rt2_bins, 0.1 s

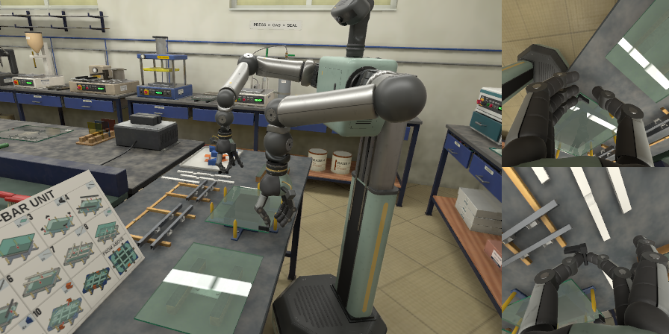R 518 -133 948, -3 -2 -100, -73 -68 3, 2, tips 0 -11 144, 23 78 145, 0 8 146, -23 84 143. L 410 376 990, -1 1 -100, 98 18 -1, 20, tips 0 20 144, 23 -18 146, 0 -18 146, -23 -19 146. Base. Camera 601 1156 1456, -14 -92 -36, -99 14 3

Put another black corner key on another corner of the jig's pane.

0 120 146 127 128 128 142 255 128 128 128 128 128 128 128 128 128 128 128 128 128 128 128 128 128 128 215 128 128 128 128 128 128 128 128 128 128 128 128 128 128 128
